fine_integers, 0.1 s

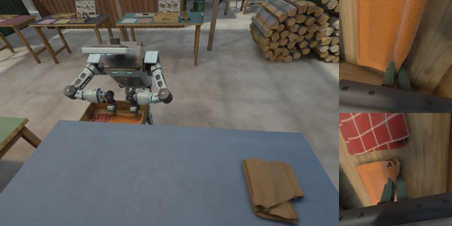R 350 -107 699, 18 1 -98, -98 0 -18, 7. L 353 106 695, 21 8 -97, -98 1 -21, 8. Base. Camera 1286 537 1736, -69 -9 -72, -10 99 -4
35013,-10666,69871,-21246,21183,-1894,735,35286,10594,69519,-20716,20746,-1413,805,0,0,0

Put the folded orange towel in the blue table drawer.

34582,-10662,69527,-21285,21221,-1817,407,34788,10593,69135,-20756,20796,-1325,688,0,13,0
